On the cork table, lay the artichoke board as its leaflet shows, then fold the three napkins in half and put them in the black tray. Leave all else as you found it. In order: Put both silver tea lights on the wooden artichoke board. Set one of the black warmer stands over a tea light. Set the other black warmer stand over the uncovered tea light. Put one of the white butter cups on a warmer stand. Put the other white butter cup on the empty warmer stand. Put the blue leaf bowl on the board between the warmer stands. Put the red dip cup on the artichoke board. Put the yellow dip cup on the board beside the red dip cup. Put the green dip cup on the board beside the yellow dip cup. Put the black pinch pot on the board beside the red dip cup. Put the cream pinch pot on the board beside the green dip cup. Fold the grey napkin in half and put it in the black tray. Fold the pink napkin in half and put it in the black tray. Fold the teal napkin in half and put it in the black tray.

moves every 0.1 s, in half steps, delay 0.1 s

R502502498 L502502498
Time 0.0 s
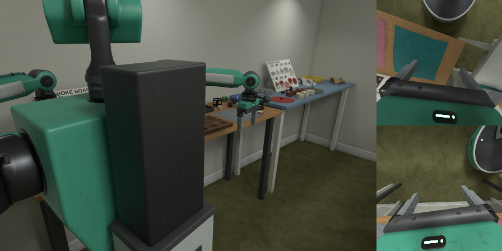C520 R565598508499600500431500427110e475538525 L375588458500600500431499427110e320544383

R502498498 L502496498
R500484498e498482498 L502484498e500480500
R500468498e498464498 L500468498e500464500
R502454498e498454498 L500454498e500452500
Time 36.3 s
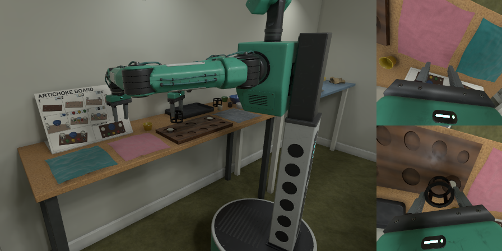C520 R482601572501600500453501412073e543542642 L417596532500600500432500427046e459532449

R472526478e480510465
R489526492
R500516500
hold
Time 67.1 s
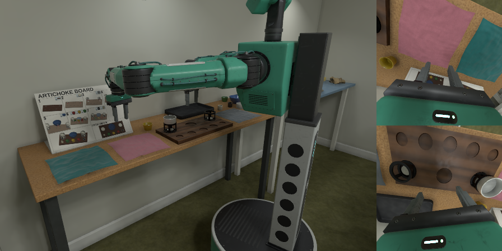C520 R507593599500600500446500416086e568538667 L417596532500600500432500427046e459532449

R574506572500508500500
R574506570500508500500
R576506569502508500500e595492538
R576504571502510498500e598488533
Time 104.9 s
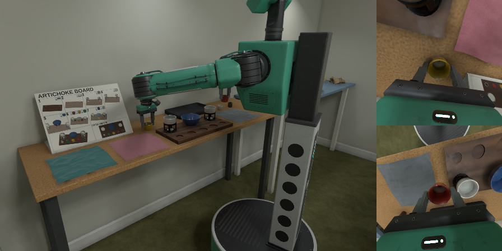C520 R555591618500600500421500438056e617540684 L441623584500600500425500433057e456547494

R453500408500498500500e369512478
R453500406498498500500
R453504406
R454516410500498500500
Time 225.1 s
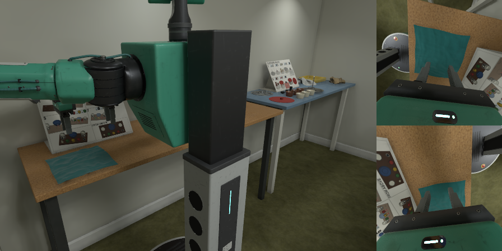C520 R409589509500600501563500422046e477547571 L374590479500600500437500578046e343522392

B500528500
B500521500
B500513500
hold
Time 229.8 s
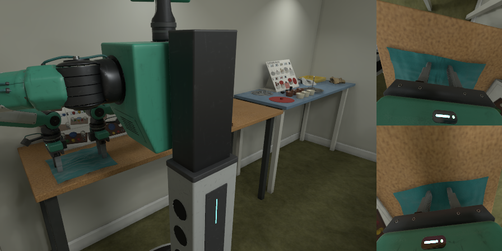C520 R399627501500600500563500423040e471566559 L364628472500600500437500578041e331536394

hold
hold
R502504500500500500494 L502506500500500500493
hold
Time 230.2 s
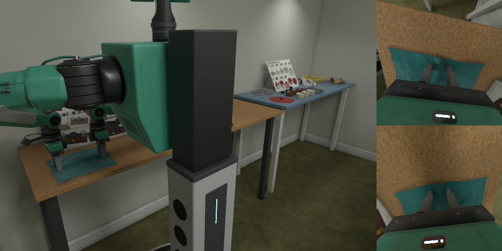C520 R399627501500600500563500423035e471566559 L364628472500600500437500578035e331536394

hold
hold
R502504500500500500493 L502506498500500500494
hold
hold
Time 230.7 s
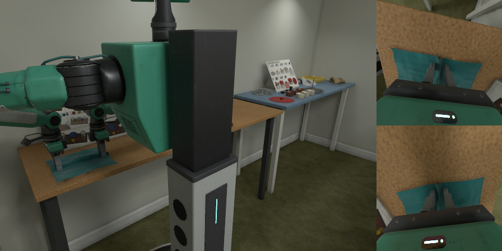C520 R399627501500600500563500423022e471566559 L364628472500600500437500578023e331536394

hold
R502504500500500500494 L502506500500500500493
hold
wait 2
R502504500500500500494 L502506498500500500494
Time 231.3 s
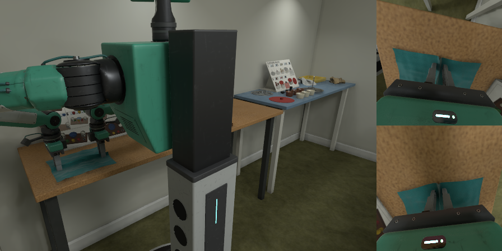C520 R399627501500600500563500423017e471566559 L364628472500600500437500578016e331536394

hold
hold
hold
R502504500500500502496 L502506498500500500496
hold
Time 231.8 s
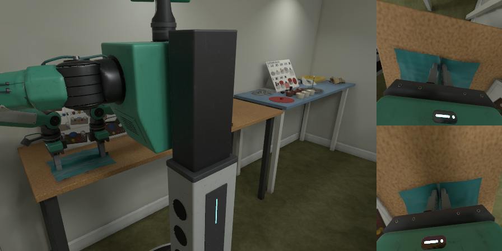C520 R399627501500600500563500423011e471566559 L364628472500600500437500578011e331536394

hold
hold
R502504502498500500495 L502506500500498500495
hold
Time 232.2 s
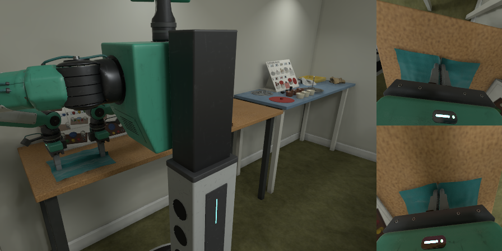C520 R399627500500600500563500423002e471566559 L364628472500600500437500578002e331536394

L502506500500500500500
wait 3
R502498500 L502500500
R502492500 L502494500
R502484500 L502486500
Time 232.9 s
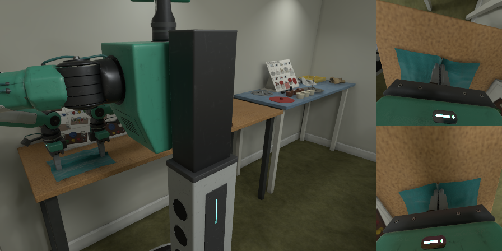C520 R399627501500600500563500423002e472566559 L364628472500600500437500577002e331536394

R502476500 L504476497
R504470499 L504470497
R504466499 L502466500
R502462500 L502460502
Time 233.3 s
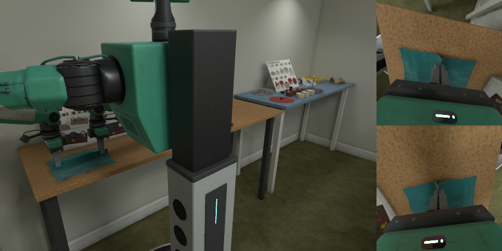C520 R399622501499600500563500423002e471564560 L364624472500600500437500577002e331534392

R502458500 L502456500
R502454500 L504454499
R502454500 L504454499
R502454500 L504454499
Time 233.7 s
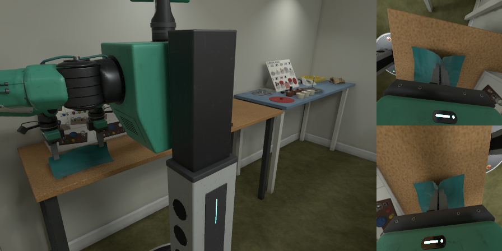C520 R399613501500600500563500423002e471560561 L364615472500600500437500577002e331531389

R502454500 L502454500e499478494
R502454500e494482503 L502454500e501476494
R504454499e491466505 L504454499e499478494
R504456499e491464505 L504456499
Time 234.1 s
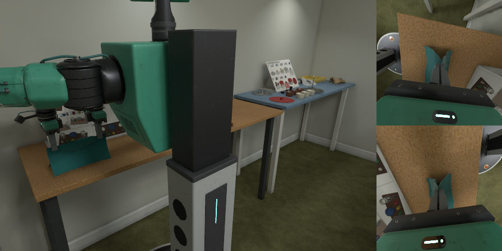C520 R399603501500600500563500423002e470555562 L364605472500600500437500577002e332527388

R502456500 L502456500
R502464500 L502462500
R502468500 L502468500
R502474500 L504474499
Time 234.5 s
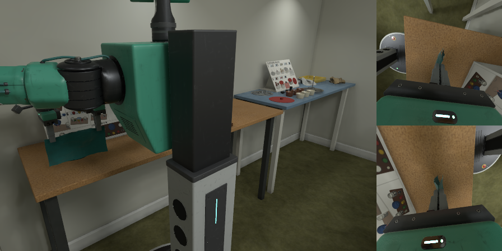C520 R399594501500600500564500423002e468549563 L364596472500600500437500577002e332524386

R502480500 L504480499
R504490499
hold
L502500500
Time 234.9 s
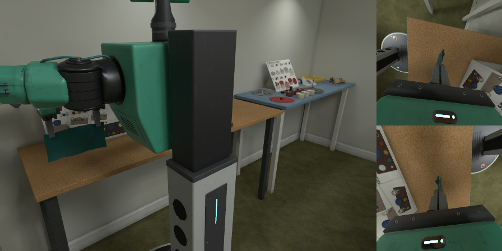C520 R399590500500600500564500423002e468547563 L364591472500600500437500577002e332523385

R502500500
hold
hold
R502494500 L504494499
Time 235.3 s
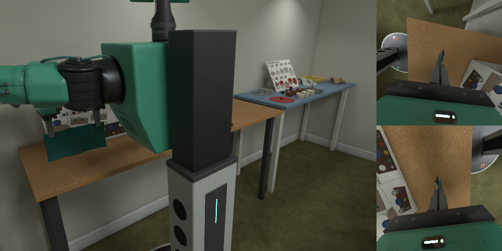C520 R399590500500600500564500423002e468547563 L364591472500600500437500577002e332523385

R502486500 L504486501
R502478500 L502478500
R504474499 L502472500
R504468499 L504466499
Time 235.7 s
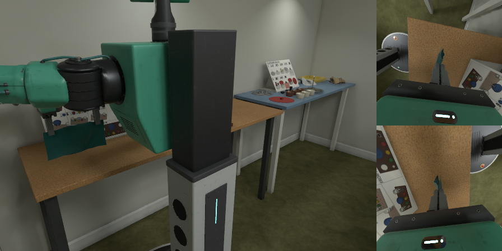C520 R399587501500600500564500423002e467546563 L364589472500600500437500577002e332522385

R502462500e492458501 L504462499
R502454502e492436503 L504454499
R504448501e497442505 L504450501
R507444509500502500500e501456504 L507446509
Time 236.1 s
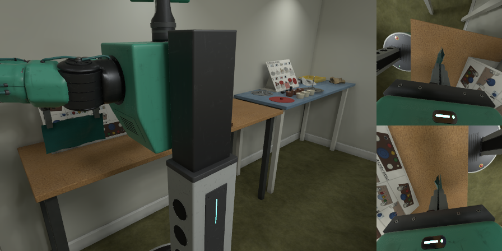C520 R399579501500600500564500423002e466538564 L364580472500600500437500577002e333519384

R513444518e512448512 L513444518
R520452537 L522450535
R530464550e543454530 L530464550500502500500e496470565
R536480561e554468534 L534478564
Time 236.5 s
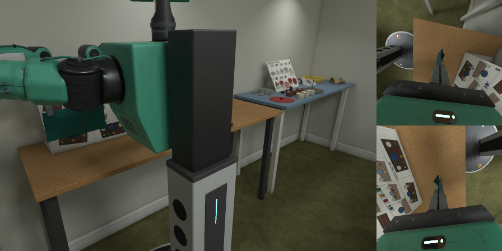C520 R401568504500600500563500422002e469528567 L366569476500600500437500577002e332515389

R537492567 L537492567
R539500567 L539498567
R537502567 L537500567
R538502565 L537502567
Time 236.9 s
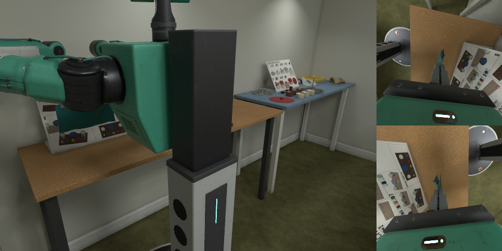C520 R409565520500600500563500422002e485525575 L374566491500600499437500578002e332509410

R538500565 L539502567
R539500567 L539500567502500500500e515488581
R537500567 L537500567e518486578
R537502567 L537500567
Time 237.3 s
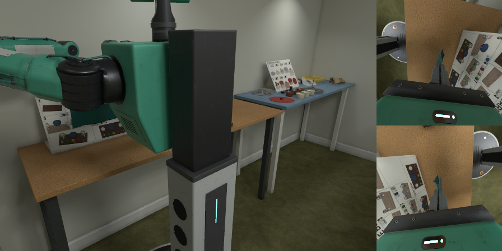C520 R415565532500600500563500422002e494526579 L380566503500600500437500578002e333508423

R536502565 L537500567
R536502565 L536500565
R536500563 L534502562
R533500558 L531502558e526494561
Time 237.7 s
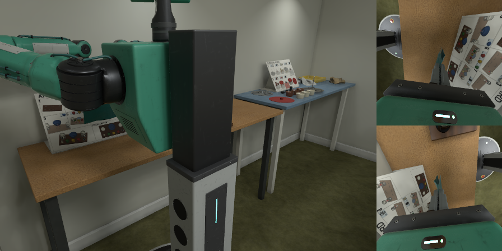C520 R422565546500600500563500422002e507527583 L387566518500600500437500578002e338507439

R531500554 L531500554
R527502546 L527500546
R525502543e533494503 L523502541
R520500537 L520500537
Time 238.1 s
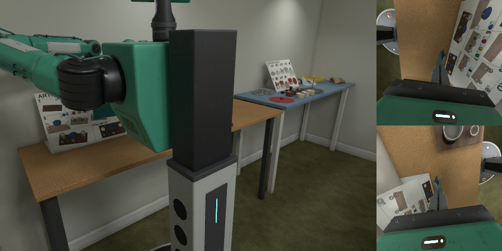C520 R428565558500600500563500422002e517528584 L394566529500600500437500578002e343506451

R517500532 L517500532
R516502524 L516502526
R513500520 L511502521
R510500515 L510500515
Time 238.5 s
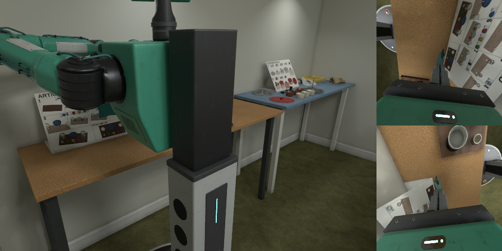C520 R432565565500600500563500422002e522527585 L397566537500600500437500578002e347506458

R508500511 L507500509
L505500503
hold
hold
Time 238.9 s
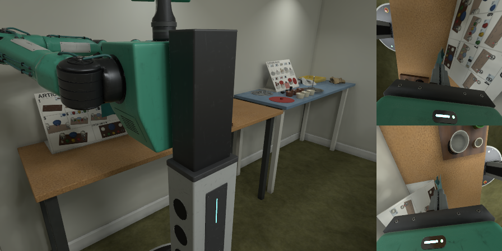C520 R434565569500600500563500422002e524527585 L399566540499600500437500578002e349506461

L500502498
L500502498
hold
R499502496 L499502496
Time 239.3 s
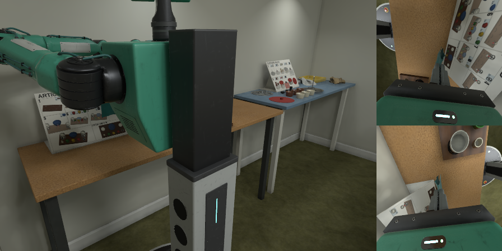C520 R434565568500600500563500422002e524527585 L399566540500600500437499578002e349506461

R497502494 L497502494
hold
hold
hold
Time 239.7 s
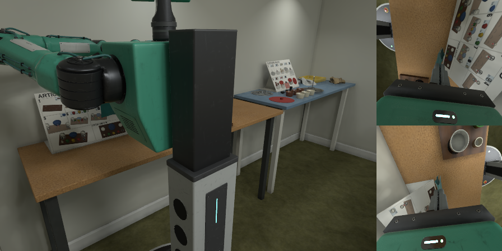C520 R433565568500600500563500422002e524527585 L398566540500600500437499578002e349507460

hold
B500497500
B500492500
B500483500
B500475500
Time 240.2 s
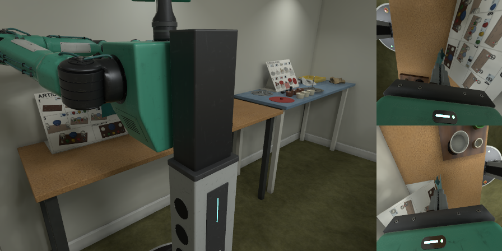C520 R434565569500600500563500422002e525527586 L400566540500600500437499578002e350507461

B500467500
B500460500
B500451499
R493500497500500498500 B501446500
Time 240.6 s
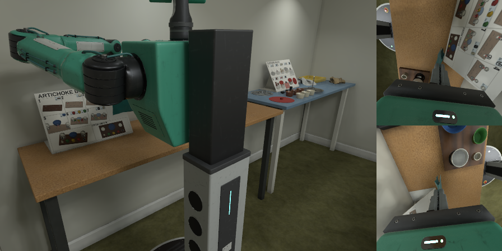C520 R447565579499600500563500422002e535527594 L412566550499600500437499578002e360507469

B501442500
B501438500
R506500497 B500433499
B500430500
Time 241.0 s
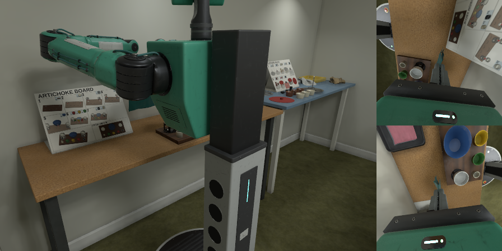C520 R465565595500600500563500422002e553527609 L430566566500600500437500578002e378507485

B500427500
B501426500
B501426499
B500427500
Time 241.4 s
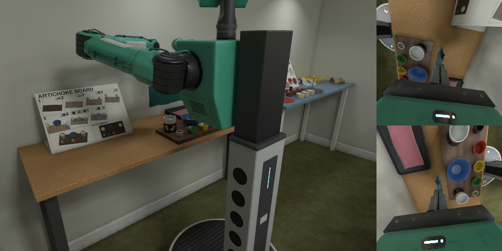C520 R489565614500600500563500422002e577527628 L454566586500600500437499578002e402507504

B500428500
B500430500
B501433499
B501437500
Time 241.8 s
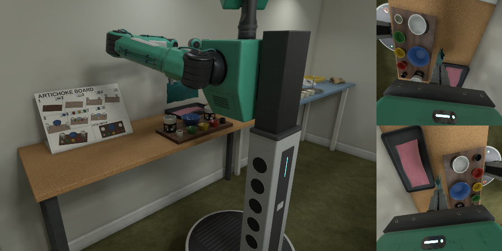C520 R513565633500600500563500422002e600527647 L478566605499600500437499578002e425507523

B501443500
B500449500
B500455499
B500462500
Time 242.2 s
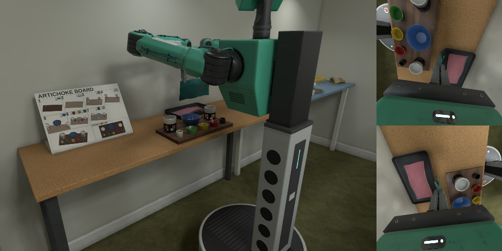C520 R531565648500600500563500422002e619527663 L496567620499600500437500578002e444507539

B500470500
B500477500
B500485500
hold
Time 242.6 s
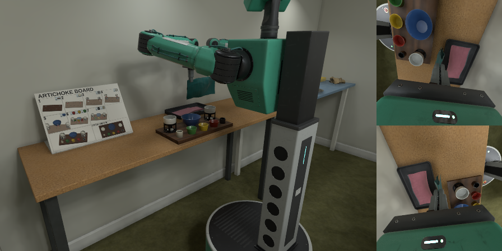C520 R540565656500600500563500422002e629527671 L505566627499600500437499578002e454507547

hold
hold
B500500500
hold
